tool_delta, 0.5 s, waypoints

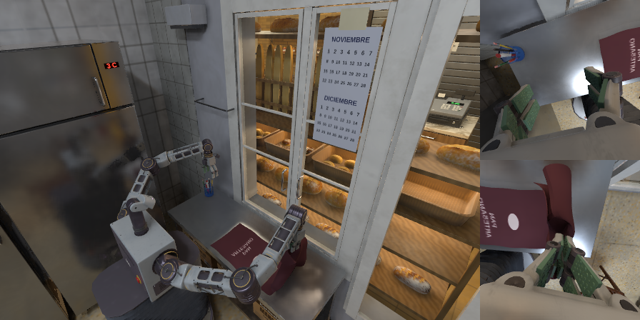R 238 1040 886, 0 100 1, 53 1 -85, 3. L -258 971 1518, 0 100 0, 70 0 -72, 90. Camera 1944, -2 50 87, 100 4 0

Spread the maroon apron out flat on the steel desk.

R518586568492502506502 L500500500500500500500
